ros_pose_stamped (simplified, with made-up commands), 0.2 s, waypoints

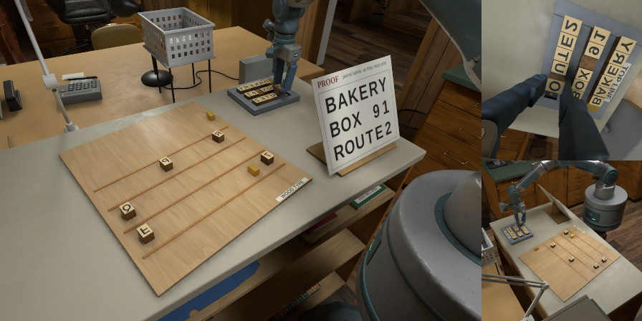R 680 -269 58, 1 0 -100, 98 -21 1, 26. Base. Camera 140 489 514, 51 -55 -66, -72 -70 3
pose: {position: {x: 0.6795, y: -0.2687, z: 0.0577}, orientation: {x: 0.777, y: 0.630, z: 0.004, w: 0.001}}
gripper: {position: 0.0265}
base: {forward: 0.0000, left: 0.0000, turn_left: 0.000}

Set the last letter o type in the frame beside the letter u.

pose: {position: {x: 0.6801, y: -0.2690, z: 0.0449}, orientation: {x: 0.777, y: 0.630, z: 0.004, w: 0.001}}
gripper: {position: 0.0186}
base: {forward: 0.0000, left: -0.0001, turn_left: 0.000}
